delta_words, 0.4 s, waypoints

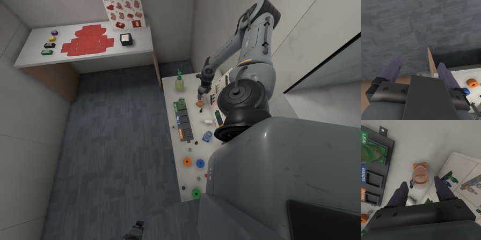R 175 786 563, 0 100 0, 70 -1 71, 68. L -193 756 -263, 0 100 0, 18 0 98, 94. Base. Head -80 66. Camera 922, 0 91 41, 100 0 0

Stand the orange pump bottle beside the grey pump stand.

R left 1 down 20 tipaway 0 close 4 L right 0 B500500500 E501500
